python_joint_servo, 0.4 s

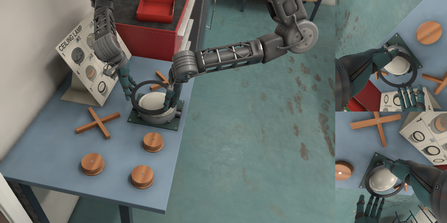R joints 6 15 -52 98 42 -99 127, 224 40 147, -50 70 -51, -10 -63 -77, 40, tips 68 88 87, 33 138 102, 6 148 109, -22 140 103. L joints -24 38 -31 120 46 -71 154, 204 89 145, 16 -85 -50, 54 -35 77, 41, tips 69 -88 86, 34 -139 102, 6 -149 107, -22 -139 103. Torso joints 622. Base. Camera 826 619 825, -57 -44 -69, -64 77 5
right.servo_j([0.113, 0.257, -0.900, 1.713, 0.740, -1.722, 2.213])
right.gripper.move(0.040)
right.move_thumb(0.068, 0.088, 0.087)
right.move_index(0.033, 0.138, 0.102)
right.move_middle(0.006, 0.148, 0.109)
right.move_ring(-0.022, 0.140, 0.103)
left.servo_j([-0.411, 0.655, -0.539, 2.100, 0.809, -1.246, 2.685])
left.gripper.move(0.041)
left.move_thumb(0.069, -0.088, 0.086)
left.move_index(0.034, -0.139, 0.102)
left.move_middle(0.006, -0.149, 0.107)
left.move_ring(-0.022, -0.139, 0.103)
torso.move(0.622)
base.move(0.000, 0.000, 0.000)

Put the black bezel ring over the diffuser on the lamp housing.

right.servo_j([0.082, 0.239, -0.932, 1.694, 0.706, -1.681, 2.223])
right.gripper.move(0.042)
right.move_thumb(0.069, 0.087, 0.087)
right.move_index(0.033, 0.138, 0.103)
right.move_middle(0.005, 0.151, 0.103)
right.move_ring(-0.022, 0.139, 0.103)
left.servo_j([-0.474, 0.685, -0.528, 2.087, 0.812, -1.177, 2.646])
left.gripper.move(0.040)
left.move_thumb(0.069, -0.087, 0.086)
left.move_index(0.033, -0.137, 0.103)
left.move_middle(0.006, -0.148, 0.108)
left.move_ring(-0.022, -0.140, 0.104)
